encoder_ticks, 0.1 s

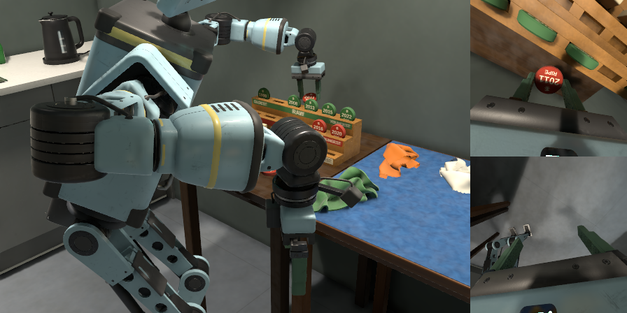R joints 62 106 -42 120 -81 80 -161, 336 -507 957, 0 0 -100, 0 -100 0, 110. L joints 124 74 -106 88 87 -77 77, 507 538 905, 11 7 -99, -88 46 -6, 53. Torso joints 412. Base. Camera 261 -1139 1442, -2 91 -42, 100 1 -4
2755,3248,1576,3409,1124,2958,217,110,3464,2891,839,3047,3041,1174,2921,53,412,0,0,2048

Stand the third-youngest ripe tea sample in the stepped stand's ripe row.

2755,3248,1576,3408,1124,2959,217,110,3502,2933,844,3238,2858,1143,3052,43,412,0,0,2048
